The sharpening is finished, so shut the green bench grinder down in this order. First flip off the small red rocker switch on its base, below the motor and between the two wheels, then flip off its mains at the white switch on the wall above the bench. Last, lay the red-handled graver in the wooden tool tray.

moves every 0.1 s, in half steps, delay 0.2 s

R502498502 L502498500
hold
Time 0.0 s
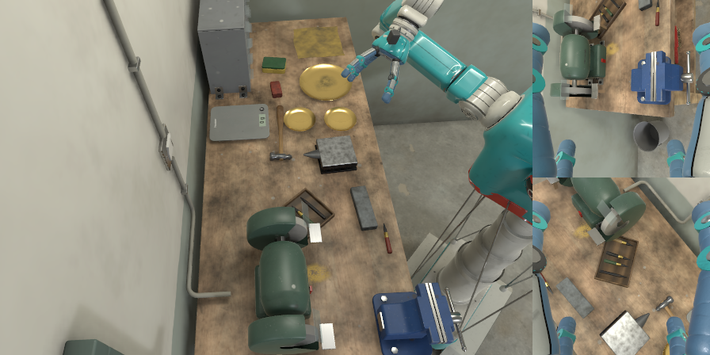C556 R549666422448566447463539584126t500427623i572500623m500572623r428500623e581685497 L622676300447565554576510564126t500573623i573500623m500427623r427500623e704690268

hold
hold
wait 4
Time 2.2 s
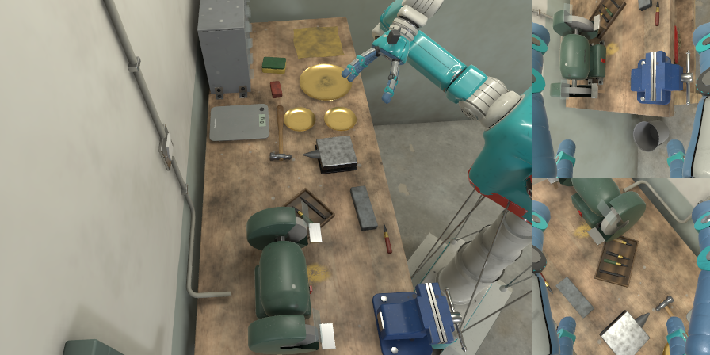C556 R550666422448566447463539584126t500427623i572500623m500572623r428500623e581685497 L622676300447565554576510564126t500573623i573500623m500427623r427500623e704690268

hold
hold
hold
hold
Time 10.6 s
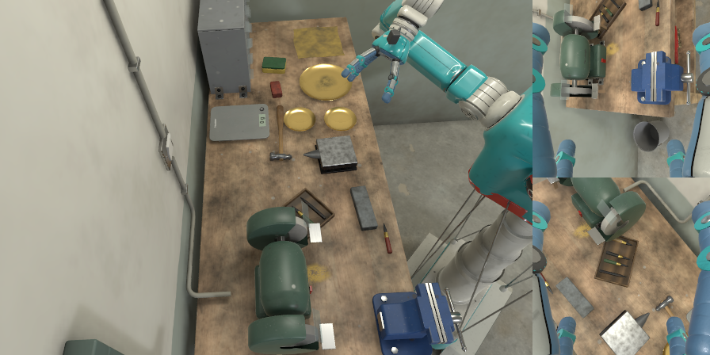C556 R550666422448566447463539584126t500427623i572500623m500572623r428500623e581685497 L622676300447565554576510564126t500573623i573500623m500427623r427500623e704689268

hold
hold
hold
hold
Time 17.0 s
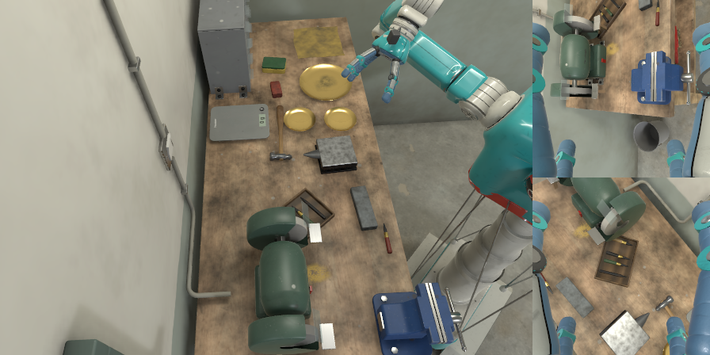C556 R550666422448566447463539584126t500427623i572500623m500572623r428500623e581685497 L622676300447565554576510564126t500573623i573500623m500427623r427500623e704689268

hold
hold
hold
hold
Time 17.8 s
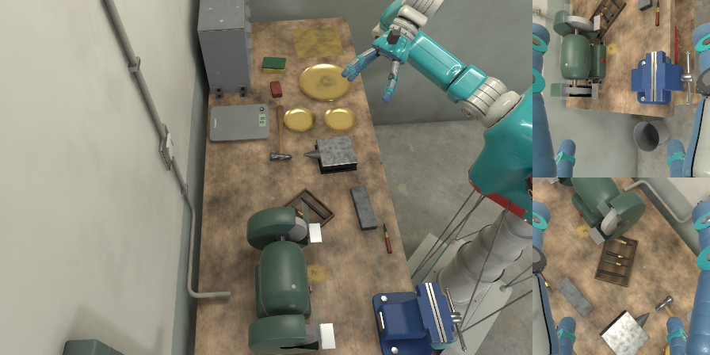C556 R550666422448566447463539584126t500427623i572500623m500572623r428500623e581685497 L622676300447565554576510564126t500573623i573500623m500427623r427500623e704689268

hold
hold
hold
hold
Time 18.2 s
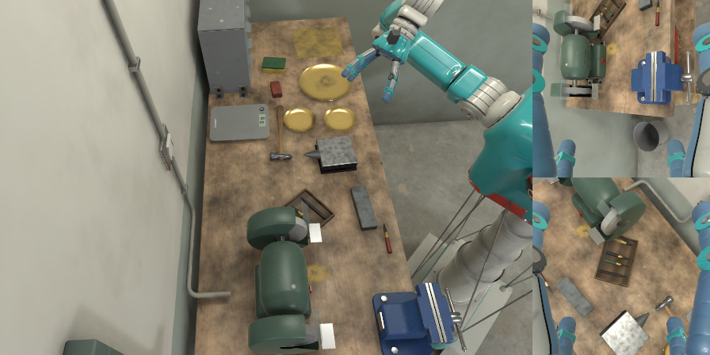C556 R550666422448566447463539584126t500427623i572500623m500572623r428500623e581685497 L622676300447565554576510564126t500573623i573500623m500427623r427500623e704689268

hold
hold
hold
hold
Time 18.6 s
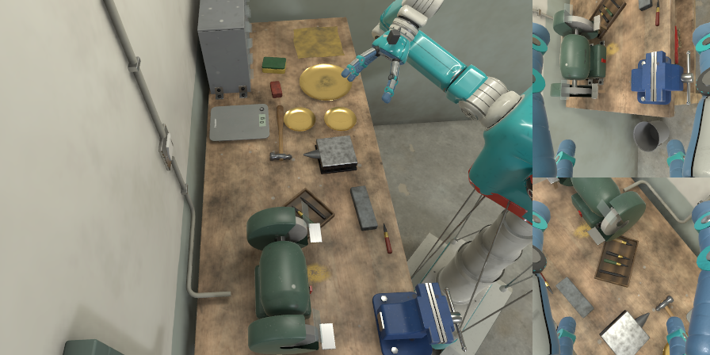C556 R550666422448566447463539584126t500427623i572500623m500572623r428500623e581685497 L622676300447565554576510564126t500573623i573500623m500427623r427500623e704689268

hold
hold
hold
hold
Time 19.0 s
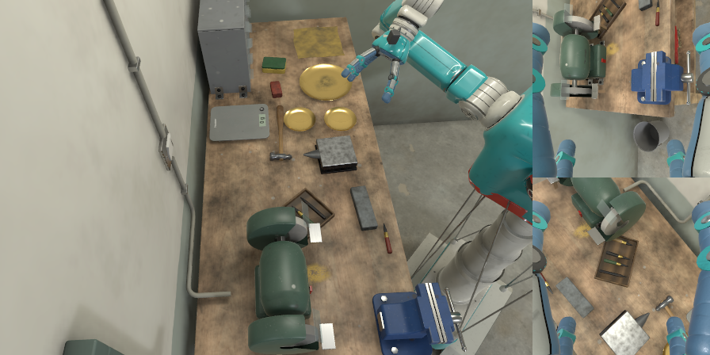C556 R550666422448566447463539584126t500427623i572500623m500572623r428500623e581685497 L622676300447565554576510564126t500573623i573500623m500427623r427500623e704689268

hold
hold
hold
hold
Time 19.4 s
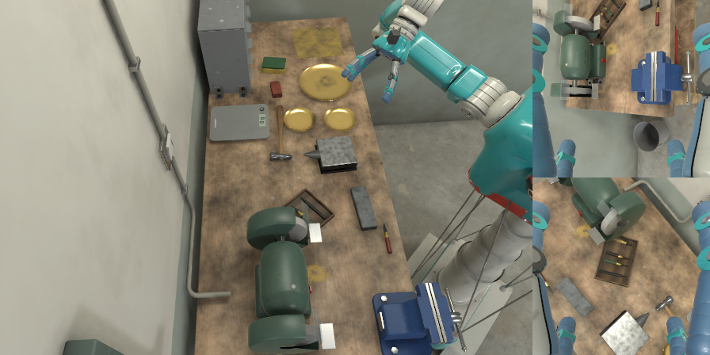C556 R550666422448566447463539584126t500427623i572500623m500572623r428500623e581685497 L622676300447565554576510564126t500573623i573500623m500427623r427500623e704689268

hold
hold
hold
hold
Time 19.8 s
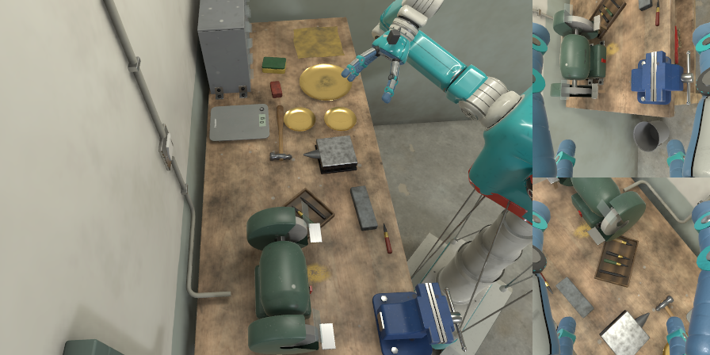C556 R550666422448566447463539584126t500427623i572500623m500572623r428500623e581685497 L622676300447565554576510564126t500573623i573500623m500427623r427500623e704689268

hold
hold
hold
hold
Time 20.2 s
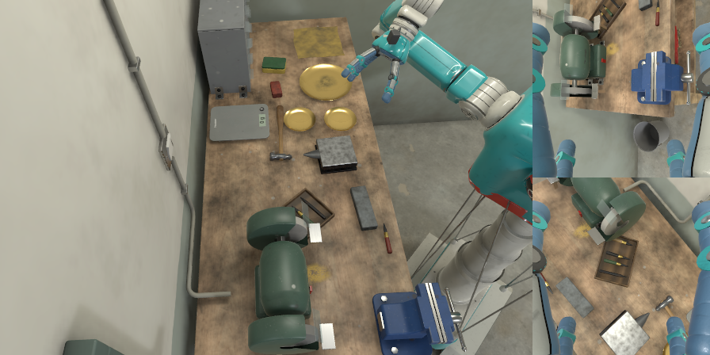C556 R550666422448566447463539584126t500427623i572500623m500572623r428500623e581685497 L622676300447565554576510564126t500573623i573500623m500427623r427500623e704689268

hold
hold
hold
hold
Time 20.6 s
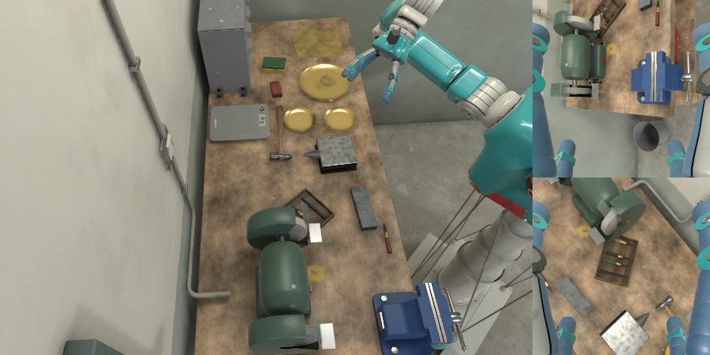C556 R550666422448566447463539584126t500427623i572500623m500572623r428500623e581685497 L622676300447565554576510564126t500573623i573500623m500427623r427500623e704689268

hold
hold
hold
hold
